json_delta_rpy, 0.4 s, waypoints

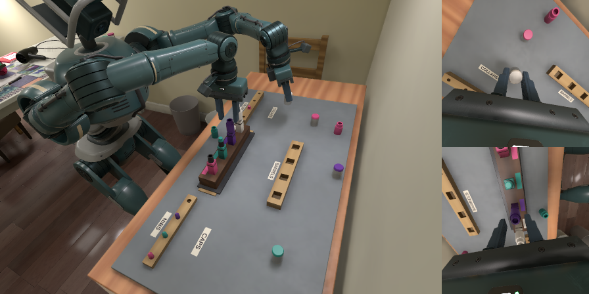R 459 33 159, -1 0 -100, -100 -3 1, 37. L 583 236 132, 23 11 -97, 41 -91 -1, 25. Base. Camera 752 -512 604, -39 63 -67, 89 43 -11

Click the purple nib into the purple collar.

{"right": {"position": {"x": -6.2, "y": -73.1, "z": 5.1}, "rotation": {"roll": 0.1, "pitch": -0.1, "yaw": 12.0}, "grip": 0.25}, "left": {"position": {"x": -61.0, "y": -67.5, "z": 47.0}, "rotation": {"roll": 0.0, "pitch": 0.3, "yaw": -3.7}, "grip": 0.12}, "base": {"forward": -0.1, "left": 0.1, "turn_left": 0.0}}
